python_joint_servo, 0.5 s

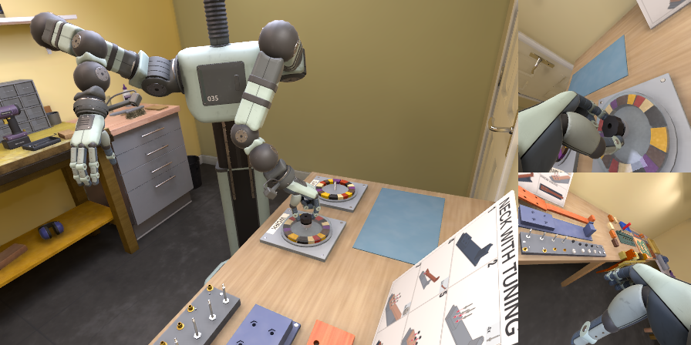R joints 140 46 48 115 57 5 -25, 518 -234 272, 0 0 -100, 100 0 0, 81, tips 13 -10 103, 18 89 104, 3 90 105, -11 90 102. L joints 112 -7 27 101 60 -19 95, 433 203 52, 0 -1 -100, 6 -100 1, 15, tips 13 -19 104, 13 -58 105, 6 -37 60, -8 -34 54. Torso joints 825. Base. Camera 1124 117 526, -90 -3 -43, 1 100 -9
right.servo_j([2.440, 0.795, 0.846, 2.014, 0.992, 0.092, -0.434])
right.gripper.move(0.081)
right.move_thumb(0.013, -0.010, 0.103)
right.move_index(0.018, 0.089, 0.104)
right.move_middle(0.003, 0.090, 0.105)
right.move_ring(-0.011, 0.090, 0.102)
left.servo_j([1.956, -0.114, 0.466, 1.756, 1.048, -0.329, 1.655])
left.gripper.move(0.015)
left.move_thumb(0.013, -0.019, 0.104)
left.move_index(0.013, -0.058, 0.105)
left.move_middle(0.006, -0.037, 0.060)
left.move_ring(-0.008, -0.034, 0.054)
torso.move(0.825)
base.move(0.000, 0.000, 0.000)

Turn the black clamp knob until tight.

right.servo_j([2.440, 0.793, 0.847, 2.011, 0.993, 0.090, -0.435])
left.servo_j([2.039, -0.123, 0.386, 2.060, 0.900, 0.214, 1.297])
left.gripper.move(0.000)
left.move_thumb(0.013, -0.025, 0.103)
left.move_index(0.014, -0.052, 0.104)
left.move_middle(0.006, -0.037, 0.055)
left.move_ring(-0.008, -0.034, 0.050)
